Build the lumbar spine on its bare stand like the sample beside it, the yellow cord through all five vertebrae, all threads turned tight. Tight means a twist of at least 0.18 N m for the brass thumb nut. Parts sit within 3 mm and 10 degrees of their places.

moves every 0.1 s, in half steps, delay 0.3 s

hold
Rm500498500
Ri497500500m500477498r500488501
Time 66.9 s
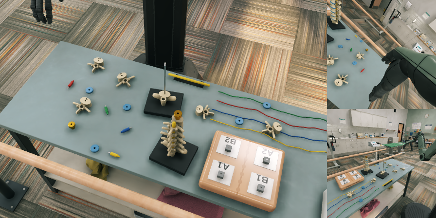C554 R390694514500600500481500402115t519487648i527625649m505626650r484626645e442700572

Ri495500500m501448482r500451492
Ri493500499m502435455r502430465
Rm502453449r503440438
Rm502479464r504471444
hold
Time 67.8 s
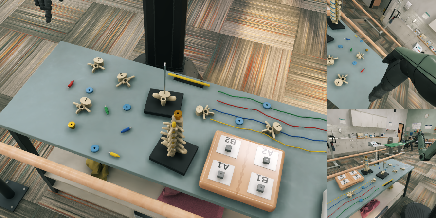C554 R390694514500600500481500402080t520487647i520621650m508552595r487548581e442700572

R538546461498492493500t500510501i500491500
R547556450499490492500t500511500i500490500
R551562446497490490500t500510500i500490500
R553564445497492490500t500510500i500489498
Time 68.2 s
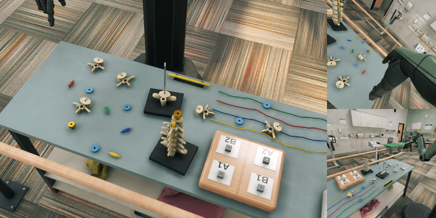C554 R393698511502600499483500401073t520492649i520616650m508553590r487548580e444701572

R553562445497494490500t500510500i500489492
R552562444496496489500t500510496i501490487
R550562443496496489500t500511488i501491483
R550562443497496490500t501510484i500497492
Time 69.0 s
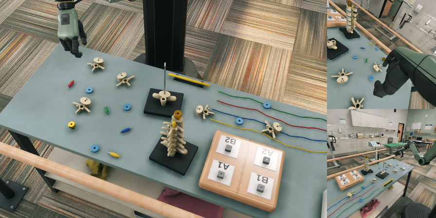C554 R417726486518598498494499400034t521519636i521591633m508553590r487548580e460707570

R551560441496496492500t500501500i500501500m500500499r499500500
R553558443496496492500t500502500i500497499m500500499r500500499
R553558443496494492500t500498498i500502499m500500502r500500501
R554556441496492492500r500500501
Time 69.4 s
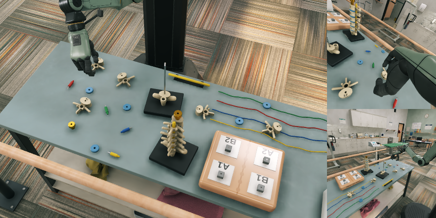C554 R429739474525597498497499400025t522525631i522587631m508553588r487548578e465708568

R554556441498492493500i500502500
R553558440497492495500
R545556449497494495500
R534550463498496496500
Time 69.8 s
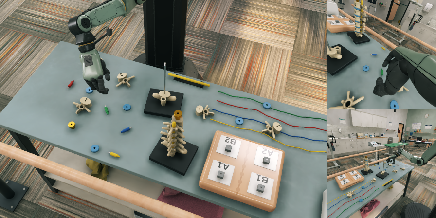C554 R441752461531595499502498400027t522524629i522588630m508553590r487548579e467707563

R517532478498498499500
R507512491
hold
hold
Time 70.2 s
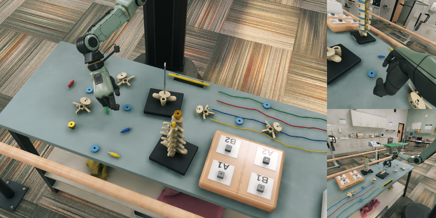C554 R451764451534594500507498400028t522524629i522589630m508553590r486548580e467704556

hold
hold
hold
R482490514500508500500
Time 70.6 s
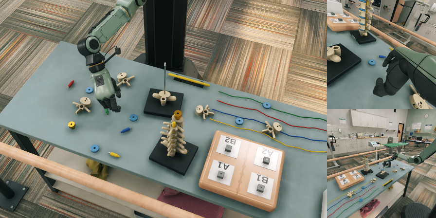C554 R451765451534594499507497400028t522524629i522589630m508553590r486548580e467703555

R461482530500518500500
R445490543498528499500
R436504552498532499500
R433508556500534500500
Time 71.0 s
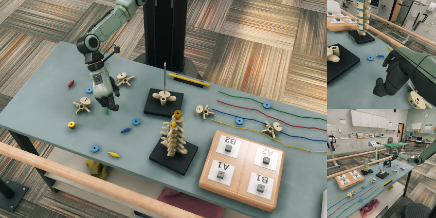C554 R448763452534594498502497400028t522524629i522589630m508553590r486548580e467704556

R431506558503534500500
R430504559502534501500
R430500559500534500500
R431496552500534500500
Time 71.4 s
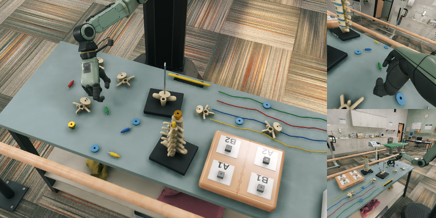C554 R434763464533594489478496403028t522524629i522589630m508553590r486548580e469709567

R431496542502534501500
R441508533502530501500
R453516521502522501500
R474512510502512501500
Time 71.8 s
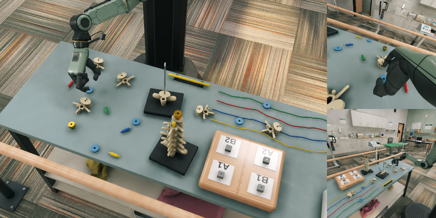C554 R418763475529594480453496412028t522524629i522589630m508553590r486548580e471712576

R492504504
hold
hold
R517512488
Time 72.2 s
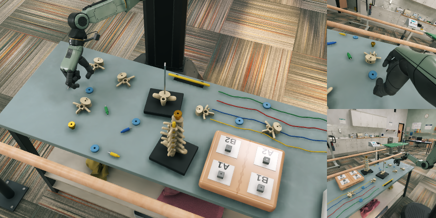C554 R409765479526594477441497419028t522524629i522589630m508553590r486548580e471712578

R531528476
R530536478
R521536486
R512532494
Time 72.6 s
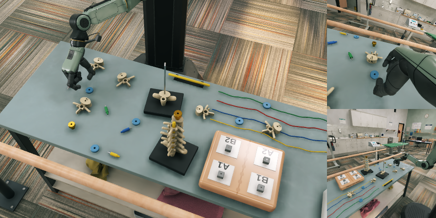C554 R412767477526594477441497419028t522524629i522589630m508553590r486548580e471713578

R504526498
R500514500
hold
hold
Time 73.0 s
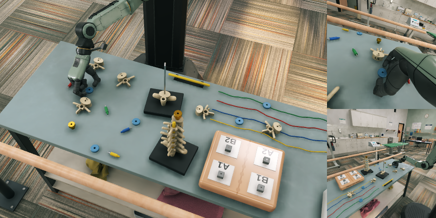C554 R416774475526594477441497419028t522524628i522589630m508553590r486548580e473713578

Rt499501501i500498500
Rt499504501i500495500
hold
Rt499504501i500495500
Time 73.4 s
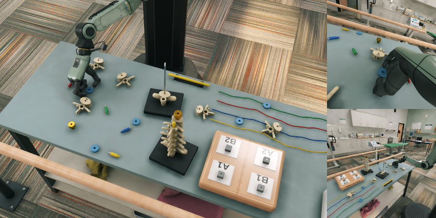C554 R416775475526594478441497419027t523524628i522589630m508553590r486548580e472712577

Rt499504501i500495500
Ri500495500
Rt499504501i501495500
Rt499504501i501495500
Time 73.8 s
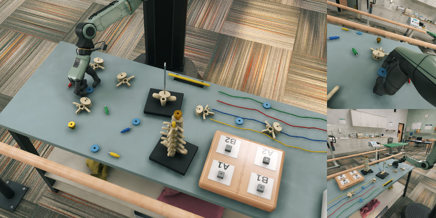C554 R416775475526594478441497419022t523526628i523583630m508553590r486548580e472713577

Rt499504501i501495500
Rt499504501i500495500
Rt499501500i500498499m500500499r500500499
Rt499502499i500497498m500500496r500500497
